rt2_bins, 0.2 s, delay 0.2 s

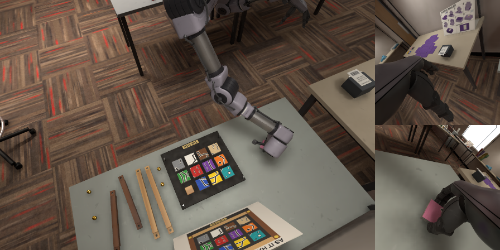R 479 -253 16, 0 0 -100, 14 99 0, 49, tips 15 13 124, 23 77 125, 5 77 125, -11 40 65, -27 38 59. L 410 340 311, 0 0 -100, -98 -18 0, 96, tips 15 12 123, 26 -105 124, 5 -106 125, -16 -106 122, -40 -102 103. Base. Camera 304 -801 1031, -22 44 -87, 92 38 -5

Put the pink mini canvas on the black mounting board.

0 128 127 136 128 128 126 170 128 128 128 128 126 128 128 127 128 128 128 126 128 128 128 128 128 128 128 128 128 0 128 128 128 128 128 128 128 128 128 128 128 128 128 128 128 128 128 128
